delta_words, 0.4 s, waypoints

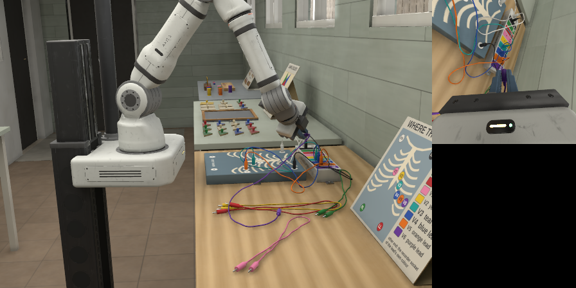R 265 332 1500, 45 59 67, 47 -79 38, 10. Base. Camera 1312, -1 23 97, 100 3 0

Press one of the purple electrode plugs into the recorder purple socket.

R right 22 up 6 away 18 tipnear 13 ccw 24 tipright 17 close 10 B500500500
